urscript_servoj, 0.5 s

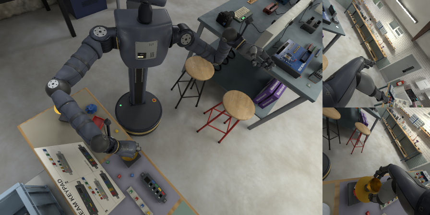R joints 82 43 -84 75 114 -66 -56, 599 -184 1020, 0 0 -100, 16 99 0, 51, tips 15 14 125, 24 80 125, 6 80 126, -10 40 66, -21 39 60. L joints 15 57 40 140 30 -94 126, 429 484 1369, 100 -9 -3, -8 -99 14, 96, tips 15 12 123, 21 -106 124, 4 -106 125, -13 -107 122, -28 -104 102. Torso joints 762. Base. Camera 791 -183 1847, -42 24 -87, 25 96 14
servoj([1.4245, 0.7453, -1.4718, 1.3054, 1.9861, -1.1433, -0.9763]) # right
rq_move(119) # right
set_thumb([0.015, 0.014, 0.125]) # right
set_index([0.024, 0.080, 0.125]) # right
set_middle([0.006, 0.080, 0.126]) # right
set_ring([-0.010, 0.040, 0.066]) # right
set_little([-0.021, 0.039, 0.060]) # right
servoj([0.2548, 1.0001, 0.7031, 2.4408, 0.5229, -1.6466, 2.1922]) # left
rq_move(0) # left
set_thumb([0.015, 0.012, 0.123]) # left
set_index([0.021, -0.106, 0.124]) # left
set_middle([0.004, -0.106, 0.125]) # left
set_ring([-0.013, -0.107, 0.122]) # left
set_little([-0.028, -0.104, 0.102]) # left
set_torso([0.762])
set_base([0.000, 0.000, 0.0000])

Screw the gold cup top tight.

servoj([1.4471, 0.4215, -1.4453, 0.7763, 2.0532, -1.7492, -1.8663]) # right
rq_move(183) # right
set_thumb([0.015, 0.018, 0.125]) # right
set_index([0.024, 0.072, 0.125]) # right
set_middle([0.006, 0.071, 0.126]) # right
set_ring([-0.010, 0.041, 0.065]) # right
servoj([0.2520, 0.9958, 0.7069, 2.4477, 0.5216, -1.6493, 2.1914]) # left
set_torso([0.764])
set_base([0.000, 0.000, 0.0001])
